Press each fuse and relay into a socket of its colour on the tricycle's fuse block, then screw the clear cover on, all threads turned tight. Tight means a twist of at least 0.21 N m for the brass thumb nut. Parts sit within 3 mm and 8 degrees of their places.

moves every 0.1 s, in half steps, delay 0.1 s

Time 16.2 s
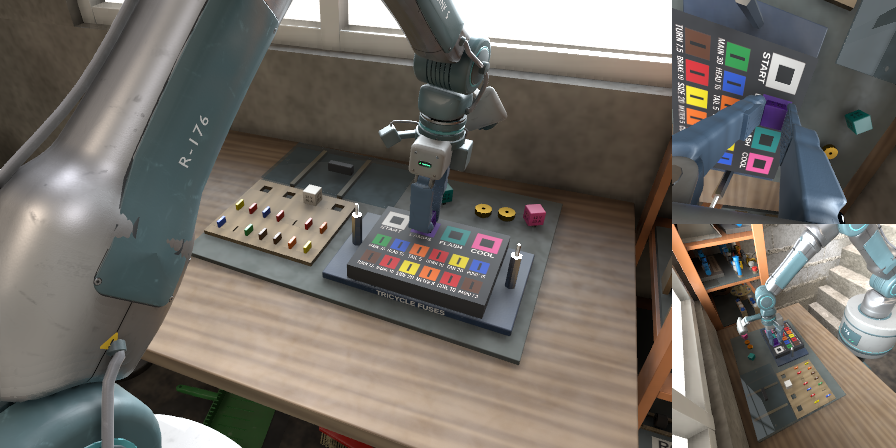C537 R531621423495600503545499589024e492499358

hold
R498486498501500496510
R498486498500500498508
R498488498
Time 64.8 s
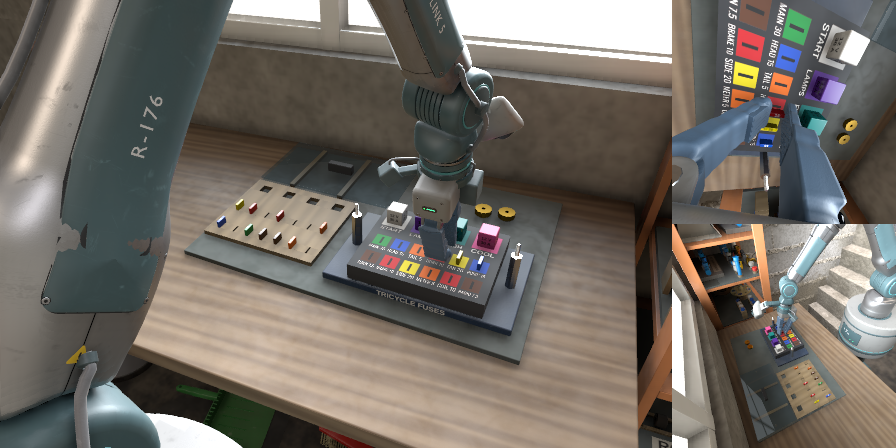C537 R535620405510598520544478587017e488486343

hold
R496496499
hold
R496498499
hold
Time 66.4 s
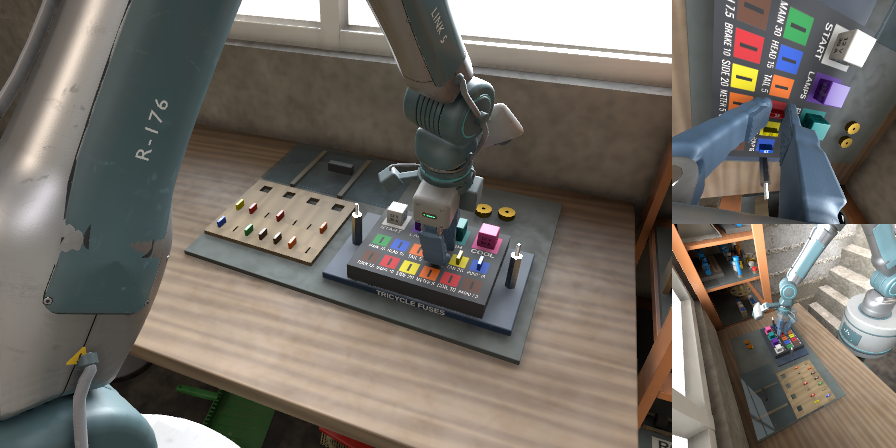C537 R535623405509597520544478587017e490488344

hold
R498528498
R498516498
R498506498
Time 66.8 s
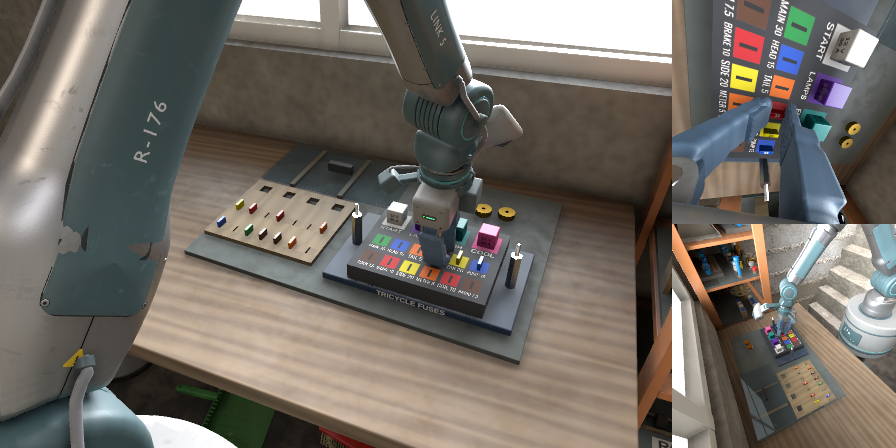C537 R535623405509597521544477587017e490488344

R498498498
R498494498
hold
hold
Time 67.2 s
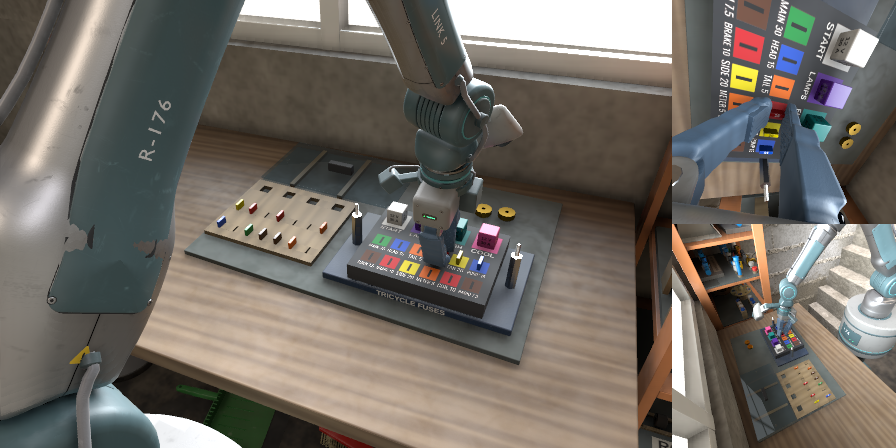C537 R535623405509598520544478587017e489488344

R498494498500500500510
R498494498500500500506
hold
hold
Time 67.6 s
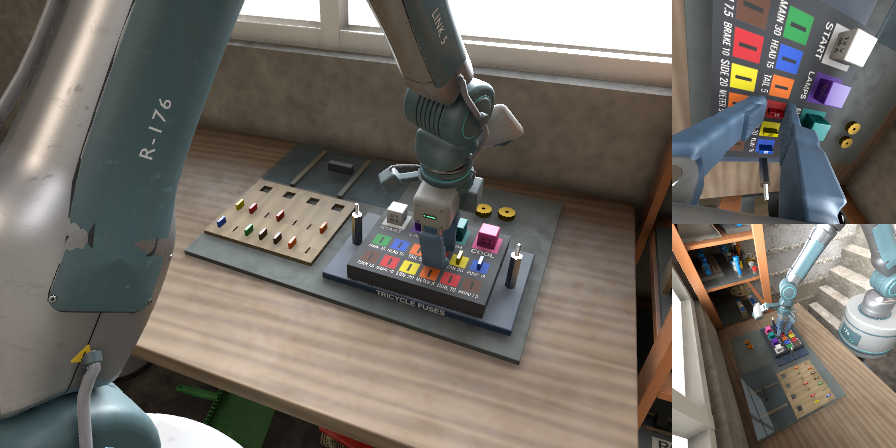C537 R535622405509597521544478587023e489487344

R496484497
R493460494
R475438503
R447428518498500500500
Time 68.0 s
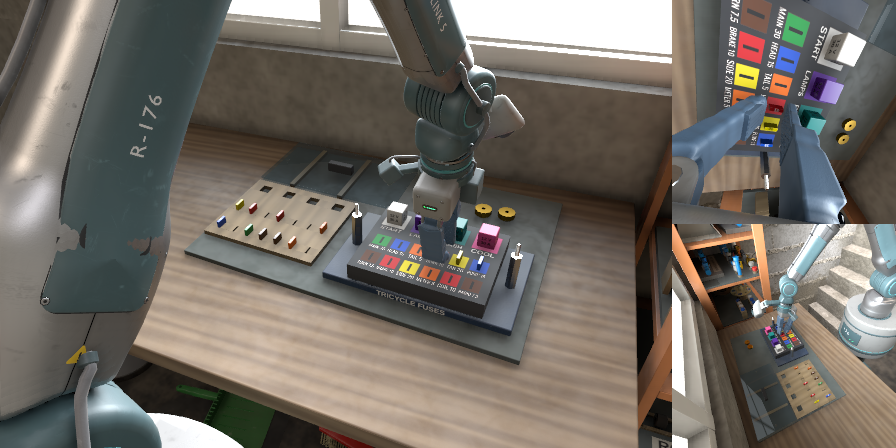C537 R533615405509597521544478587023e486484340

R417438538
R394458556
R382482565
R381498569
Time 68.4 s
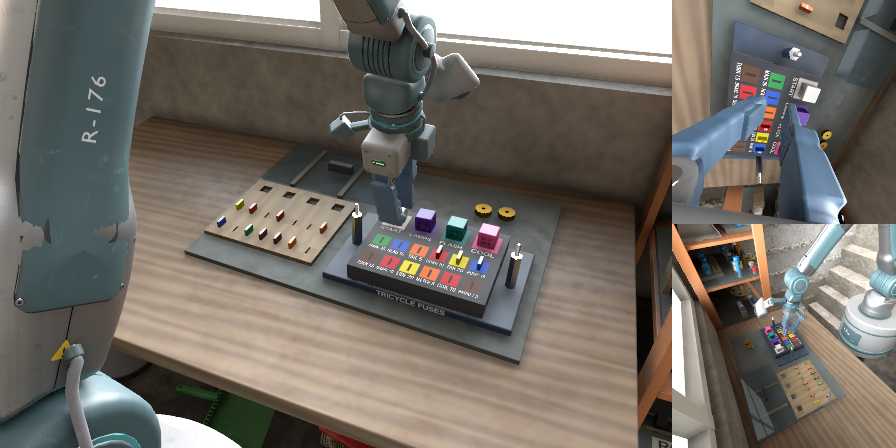C537 R513606415509598519544479587023e474480340

R390518567498500502500
R405538564
R427554554
R455564540
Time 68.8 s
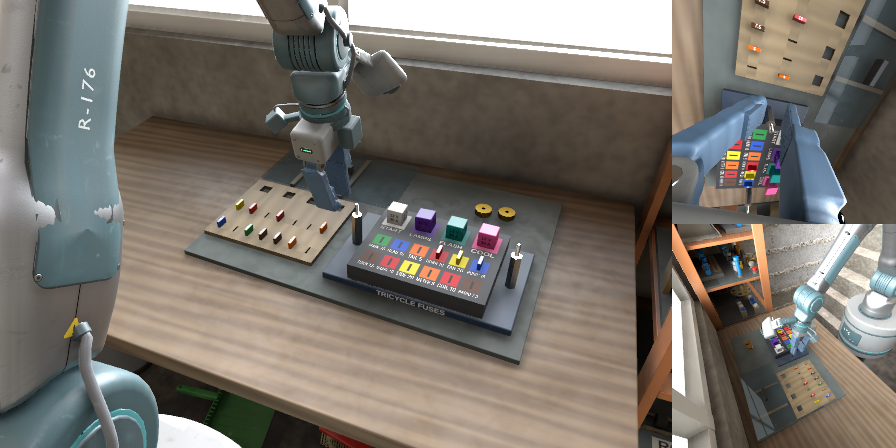C537 R493613428509598517545480587023e467484351

R479562524
R493552513500500500500
R499534506
hold
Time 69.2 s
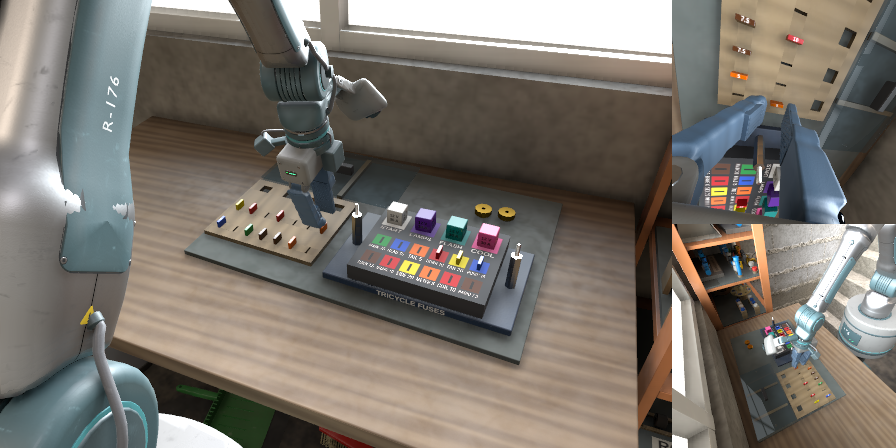C537 R490624432509598517545481587023e467490359

hold
hold
hold
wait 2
R503498496
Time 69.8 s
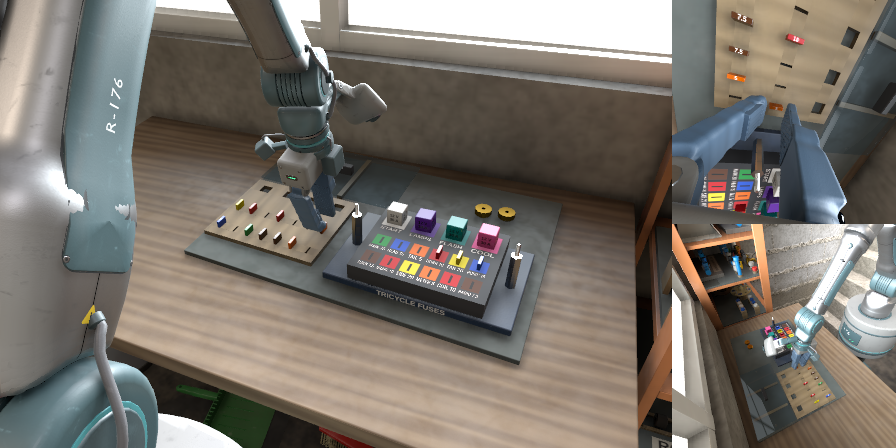C537 R490625432509598517544480587023e467491359

hold
hold
hold
R500512500
R502526502
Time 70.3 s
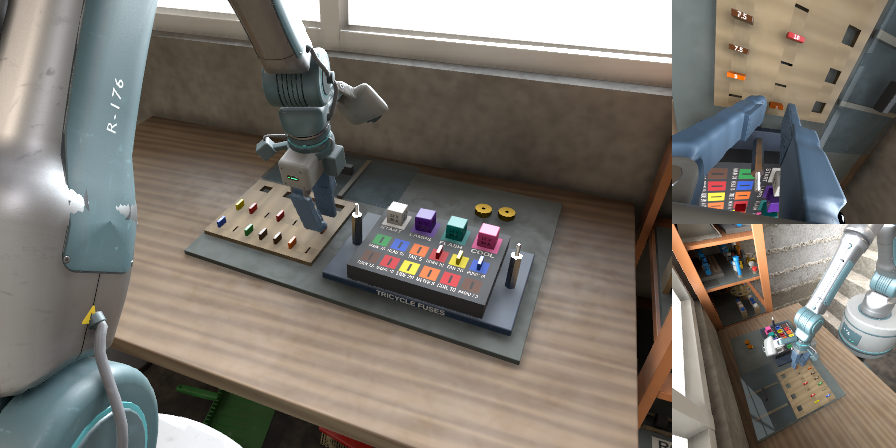C537 R491625432509598517544480587023e468491360

R502528502
R502518502
R500510498
R499504496500498500477
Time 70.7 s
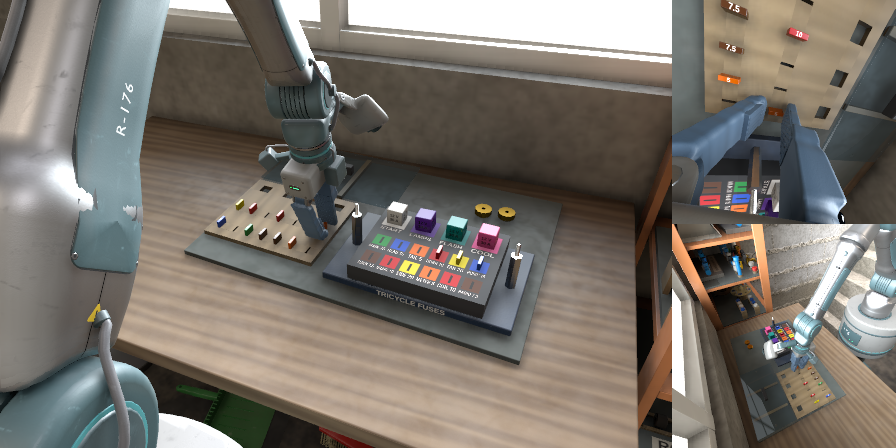C537 R491630433509598517545480587023e469494363

hold
hold
hold
R500494498
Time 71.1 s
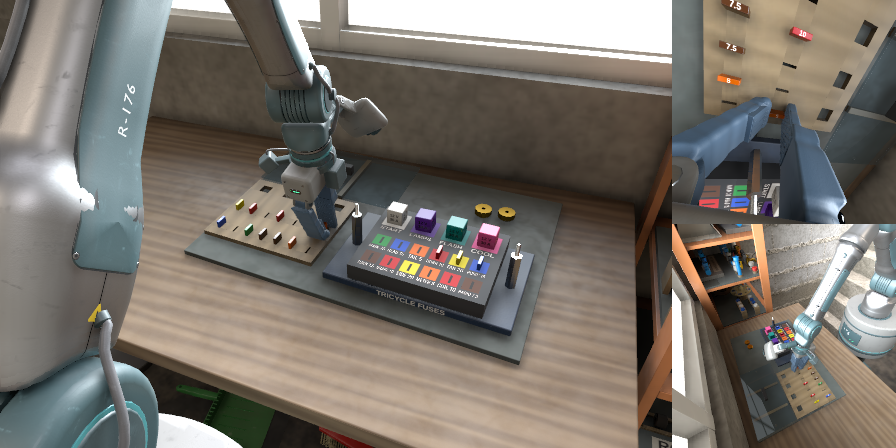C537 R491631432509598517544480588017e469494363

R500480498
R500460498
R505436495
R513420488502502500500
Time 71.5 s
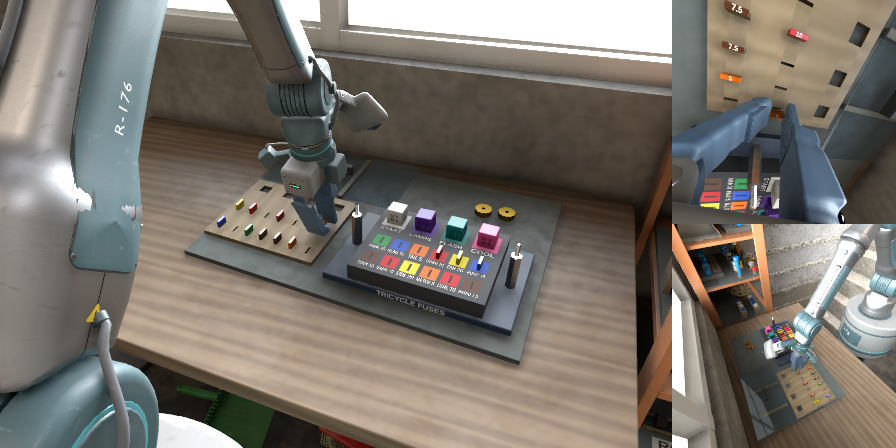C537 R491626432509598517544480588017e468490359

R534410476
R555412460
R579434445500500500500
R593460436
